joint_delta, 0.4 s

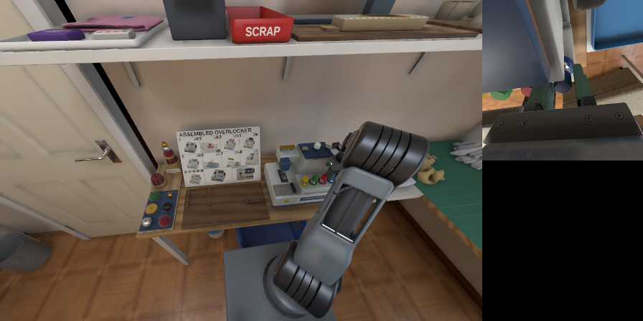R joints 43 29 99 0 51 -42, 403 -324 171, 0 -1 -100, -3 -100 1, 30. Torso joints 521. Base. Camera 19 155 749, 68 -10 -73, -14 -99 0

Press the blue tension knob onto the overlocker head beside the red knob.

R500488496500517500503 B500500500
